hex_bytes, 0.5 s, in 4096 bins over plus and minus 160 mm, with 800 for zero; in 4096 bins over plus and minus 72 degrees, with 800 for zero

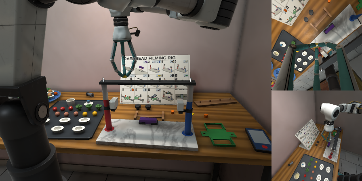R -60 206 757, 0 100 1, 9 1 -100, 11, tips 0 -11 198, 10 6 198, -11 6 198. Base. Camera 1253, -2 35 93, 100 5 0

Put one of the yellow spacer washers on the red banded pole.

473AEC5DF800800800FFF800800800800800800800800800800800800
